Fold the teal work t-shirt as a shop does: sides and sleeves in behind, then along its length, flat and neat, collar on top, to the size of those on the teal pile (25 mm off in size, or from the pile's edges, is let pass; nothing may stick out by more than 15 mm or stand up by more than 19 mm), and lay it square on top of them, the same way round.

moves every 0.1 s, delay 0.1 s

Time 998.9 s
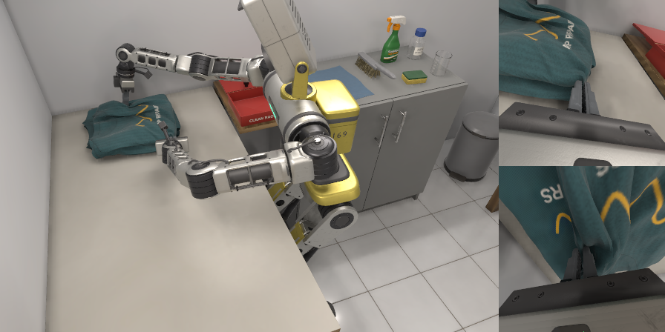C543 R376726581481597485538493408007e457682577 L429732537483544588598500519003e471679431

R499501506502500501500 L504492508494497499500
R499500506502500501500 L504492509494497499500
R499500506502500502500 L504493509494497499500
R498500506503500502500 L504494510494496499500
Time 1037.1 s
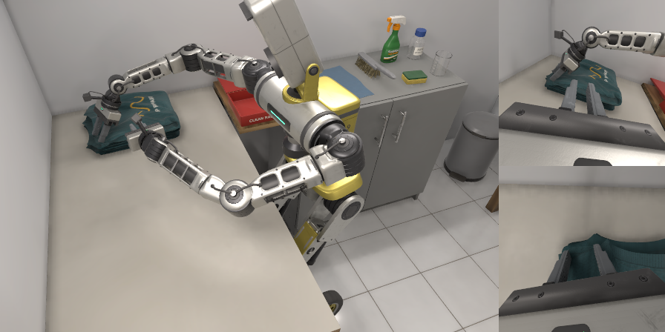C543 R358732536456582464437500578044e449674581 L406698511449521584585500552018e493693423

R496501497
R497501498
hold
hold
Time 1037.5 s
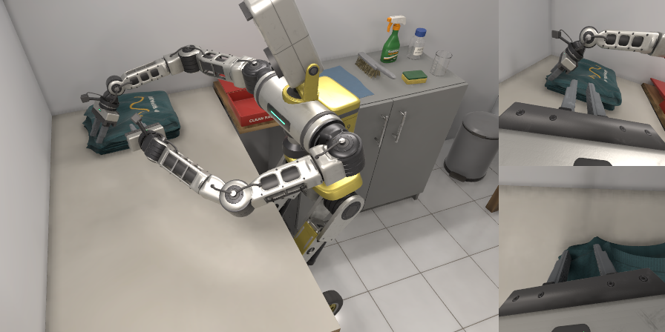C543 R357732535455582464437500578044e448674579 L406698511449521584585500552018e493693423

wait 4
R500498500
R500495500
R500488500
R500483500
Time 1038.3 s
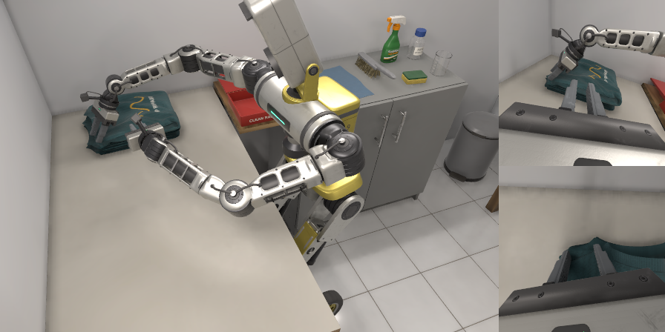C543 R357729535456582464437500578044e448673580 L406698511449521584585500552018e493693423

R501482501
R501482503500500499506
R502474506501502498500
R503465510502503498512
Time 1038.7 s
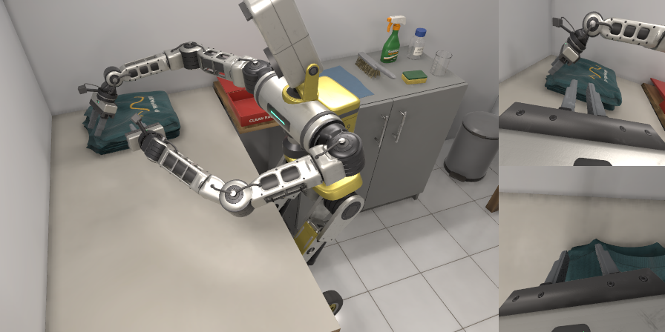C543 R358720536456583465438500578050e449671581 L406698511449521584585500552018e493693423

R505461516503504497500
R507461521503505495515
R508463525503506495500
R508466528504507495517
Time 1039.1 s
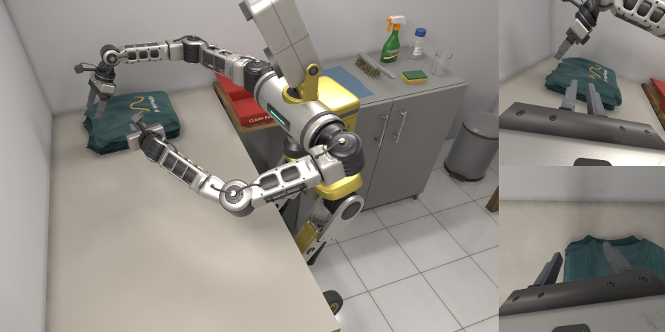C543 R361703545459587472444500583077e451666583 L406698511449521584585500552018e493693423

R509468528504508495500
R509472527503507495506
R507480522502505496500
R504488514502504497500
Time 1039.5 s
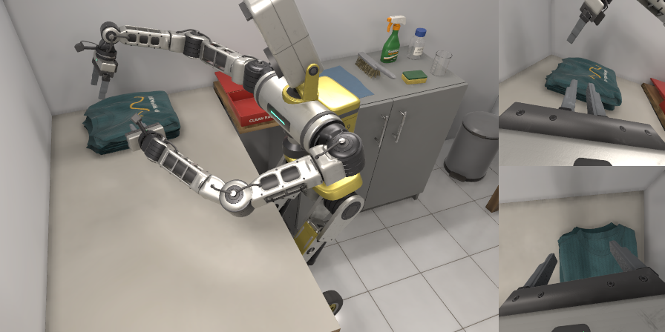C543 R364691557463591480453500588100e452663584 L406698511449521584585500552018e493693423

R501495506
hold
R500500500
hold
R500500501
R503501507500501500500
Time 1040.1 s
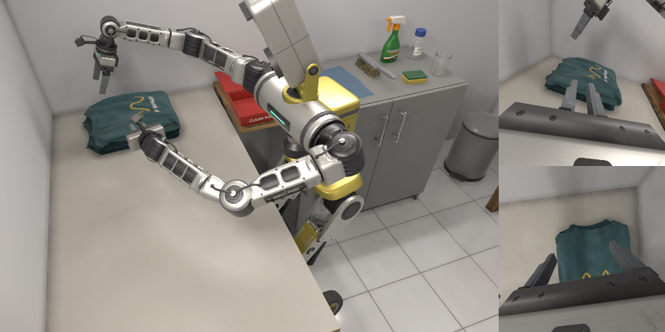C543 R365689558464591482454500589100e451662584 L406698511449521584585500552018e493693423

R506502514500502500500
R511503524500503500500
R515504532500504500500
R517504536500505500500
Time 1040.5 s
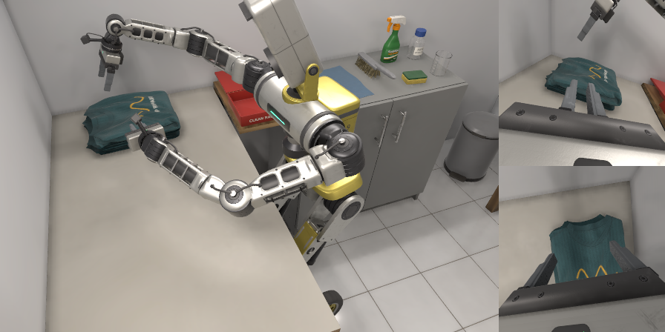C543 R369690568463591483458500591100e457664590 L406698511449521584585500552018e493693423

R516504534500504500500
R512503526500503499500
R508502518500502499500
R504501509500502500500
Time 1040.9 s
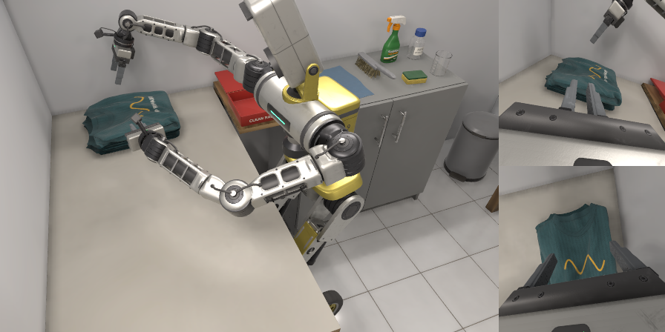C543 R375692580462591485463500593100e464665595 L406698511449521584585500552018e493693423

hold
R500500500500500500500
hold
R503500501
R518501509500501500500
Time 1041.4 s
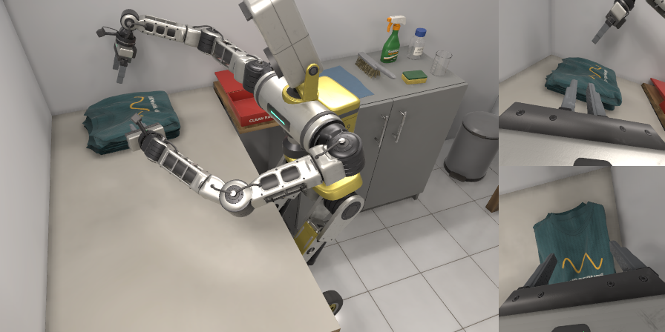C543 R376692581462591485464500593100e465665596 L406698511449521584585500552018e493693423

R533503517500502500500
R540503521500502500500
R538502519500502500500e535510517 Le500499500
R523501511
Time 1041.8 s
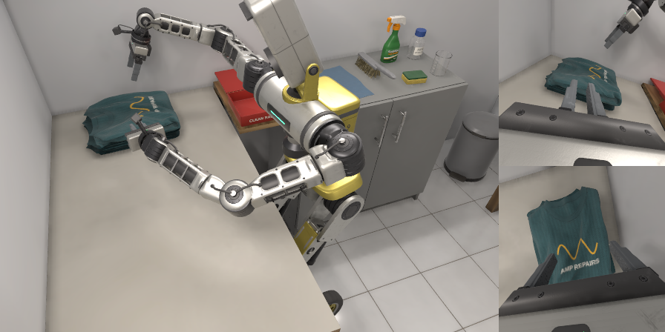C543 R392693589461591487467499594100e480669604 L406698511449521584586500552018e493693423

R507501503
hold
hold
R494508503498500504479
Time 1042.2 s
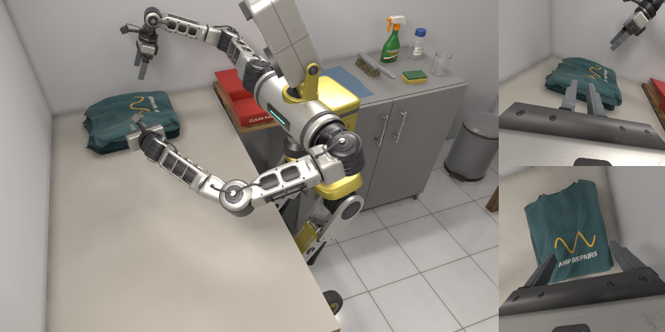C543 R393693590461591487467500594100e481669604 L406698511449521584585500552018e493693423

R487518506497500508460
R483527508496500511462
R481533507495500513478
R483537507495500513500
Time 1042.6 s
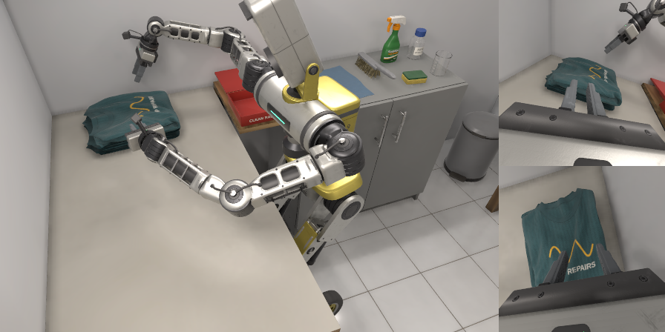C543 R387704593448583482467500594039e486671606 L406698511449521584585500552018e493693423

R486537506496500511497
R490534504497500508500e504508500
R494530502498500506500
R497525500
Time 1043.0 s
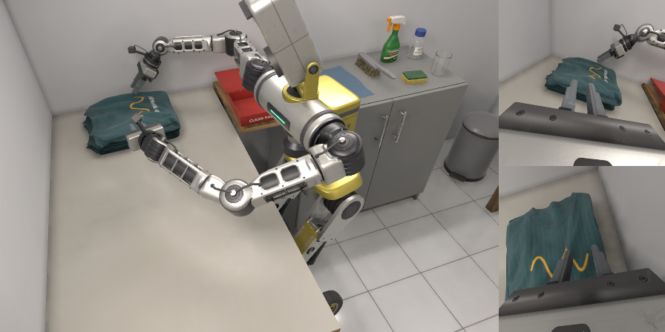C543 R382719594437575478467500594036e488673606 L406698511449521584585500552018e493692423

R500522501
R500517500
R500514500
R500511500
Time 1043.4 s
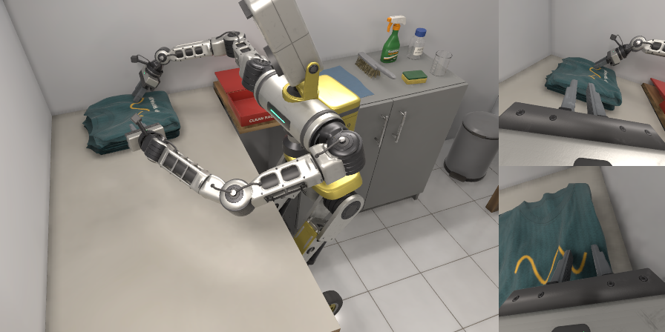C543 R382727595437574478467500594036e487674606 L406698511449521584585500552018e493692423

R500508500
R500505500
hold
hold
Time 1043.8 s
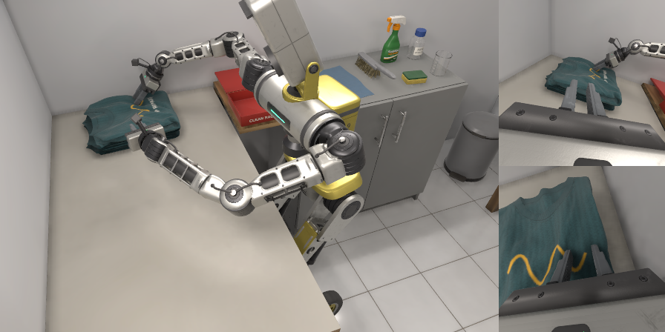C543 R382730594437574478467500594036e487674606 L406698511449521584585500552018e493692423

hold
R500502500
R500503500
R500503500
R500503500
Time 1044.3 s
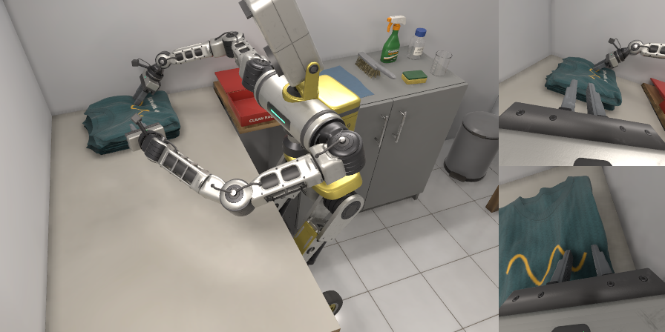C543 R382730594437574478467500594036e487674606 L406698511449521584585500552018e493692423

hold
hold
R501500500
R501496500
R500487500
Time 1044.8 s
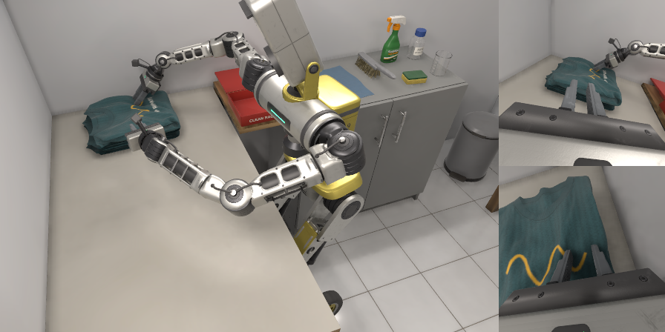C543 R382730594437574478467500594036e487673606 L406698511449521584585500552018e493692423

R499477499
R495473498
R490473496e492501498
R480475492
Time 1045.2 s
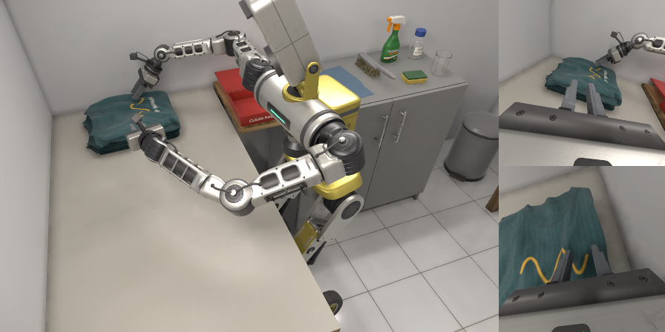C543 R380720594437575478467500594036e486673606 L406698511449521584585500552018e493692423

R472479489
R471489489
R474499491
R481503494
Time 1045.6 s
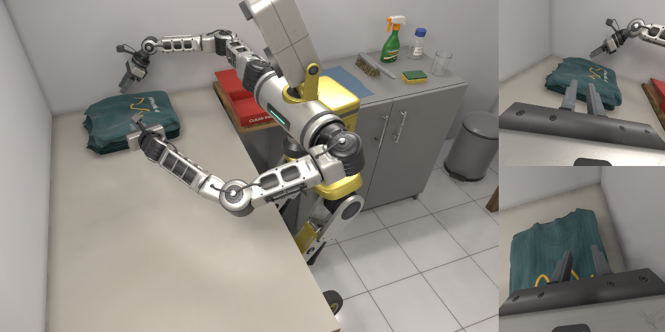C543 R369713590437575478467500594036e474670601 L406698511449521584585500552018e493692423

R490503496
R496502499
hold
R500500500
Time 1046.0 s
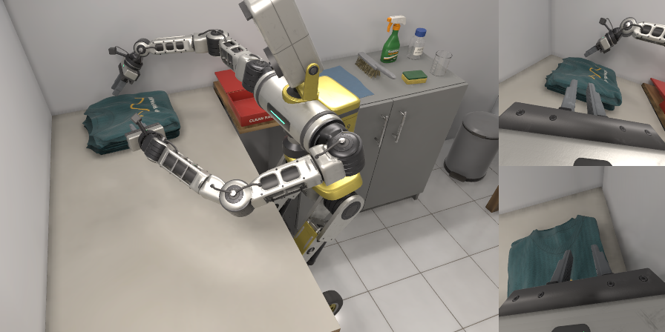C543 R365714588437575478467500594036e471669600 L406698511449521584585500552018e493692423

hold
R502501501500500500512
R513510506
R522520511
R517529509
